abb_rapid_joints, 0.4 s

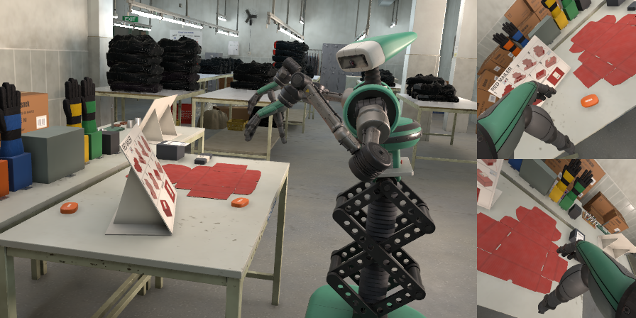R joints 99 31 -67 113 -119 103 -108, 487 -30 1073, 0 -1 -100, 100 0 0, 96, tips 15 -12 123, 21 106 124, 4 106 125, -13 107 122, -28 104 102. L joints -4 63 48 133 74 -97 21, 383 391 1037, 0 -1 -100, -100 0 0, 96, tips 15 12 123, 21 -106 124, 4 -106 125, -13 -107 122, -28 -104 102. Torso joints 216. Base. Camera 74 1934 1305, 25 -95 -21, -96 -26 5
T_ROB_R: MoveAbsJ [98.7,30.6,-66.5,112.6,-118.8,103.5,-108.3], vmax, fine, tool0;
T_ROB_R: g_MoveTo 96.0;
T_ROB_R: Set_thumb [15.0,-12.0,123.1];
T_ROB_R: Set_index [21.1,105.6,124.2];
T_ROB_R: Set_middle [4.0,106.3,125.3];
T_ROB_R: Set_ring [-12.5,106.7,121.6];
T_ROB_R: Set_little [-28.1,104.3,102.2];
T_ROB_L: MoveAbsJ [-4.3,62.5,48.1,132.6,73.8,-97.5,20.6], vmax, fine, tool0;
T_ROB_L: g_MoveTo 96.0;
T_ROB_L: Set_thumb [15.1,12.0,123.1];
T_ROB_L: Set_index [21.1,-105.7,124.2];
T_ROB_L: Set_middle [4.0,-106.2,125.3];
T_ROB_L: Set_ring [-12.5,-106.9,121.5];
T_ROB_L: Set_little [-28.1,-104.4,102.2];
Set_torso [216.5];
Set_base [0.0,0.0,0.0];

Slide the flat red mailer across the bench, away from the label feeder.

T_ROB_R: MoveAbsJ [98.7,30.8,-66.5,112.7,-118.8,103.4,-108.2], vmax, fine, tool0;
T_ROB_L: MoveAbsJ [-4.3,62.6,48.1,132.7,73.7,-97.5,20.7], vmax, fine, tool0;
Set_base [0.0,-1.7,-0.1];
